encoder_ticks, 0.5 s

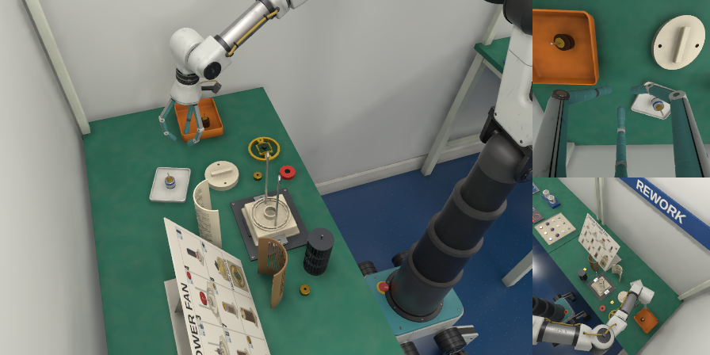R joints 68 52 -95 70 81 -55 -41, 653 -470 82, 17 2 -98, 46 88 10, 40, tips 0 -26 199, 22 13 199, -23 13 199. Torso joints 534. Base. Camera 701 428 979, -20 -60 -78, -96 29 3
2827,2638,964,2841,2971,1424,1586,40,0,-26,199,22,13,199,-23,13,199,534,0,0,2048

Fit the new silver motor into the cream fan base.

2844,2474,968,2711,2964,1400,1620,40,0,-26,199,23,13,199,-22,13,199,535,0,0,2048
